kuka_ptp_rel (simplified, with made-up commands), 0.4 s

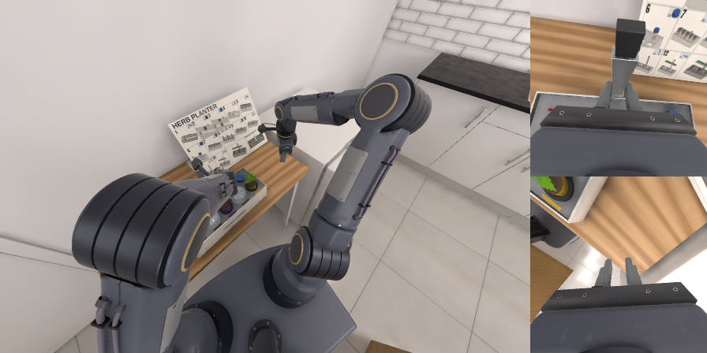R joints 33 22 22 97 -32 61 -59, 442 -361 152, 0 0 -100, 88 -47 0, 24. L joints -71 54 -33 107 -60 32 114, 481 -31 142, 68 21 -70, 30 -96 0, 23. Torso joints 505. Base. Camera 36 -39 710, 51 -30 -81, -50 -86 0

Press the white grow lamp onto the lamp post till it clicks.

L: PTP_REL {A1 -0.28, A2 -0.36, A3 0.15, A4 0.14, A5 0.23, A6 0.42, A7 -0.17}
L: GRIP(39.9)
